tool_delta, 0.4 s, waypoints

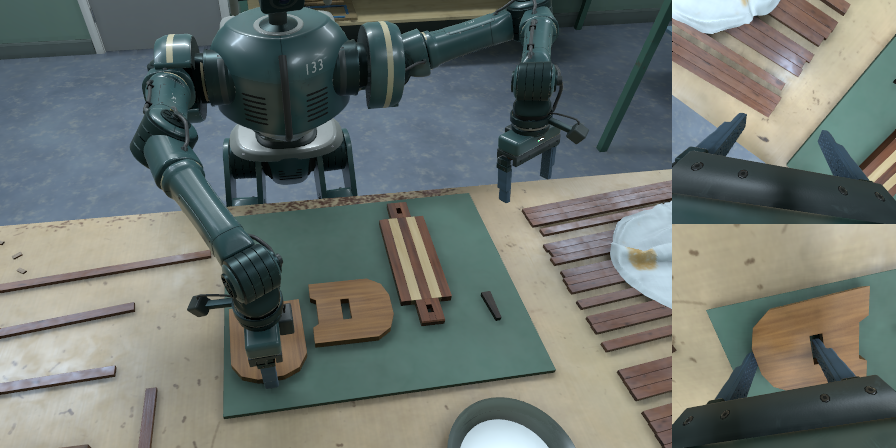R -106 711 399, 1 100 0, -17 0 98, 76. L 366 636 726, 17 98 -13, -84 7 -54, 100. Base. Camera 735, 0 72 70, 100 0 0

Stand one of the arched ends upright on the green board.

R500500499501500500485 B500500500
